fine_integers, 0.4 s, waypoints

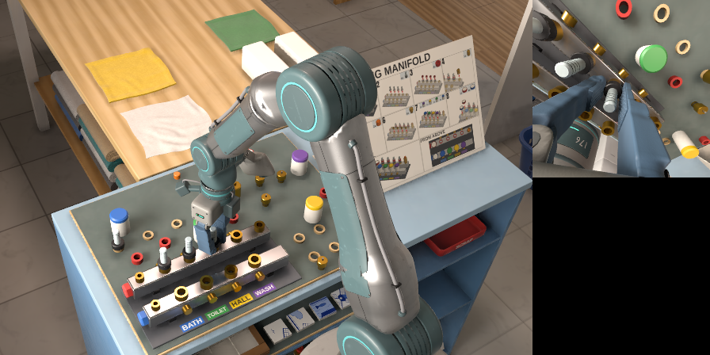R 476 66 79, 0 0 -100, 48 -88 0, 26. Base. Camera -330 502 1172, 59 -40 -70, -52 -85 5
47618,6551,7877,30451,7716,8,2568,0,0,0

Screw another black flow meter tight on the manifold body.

47581,6547,7869,30928,5860,-92,1873,14,18,1
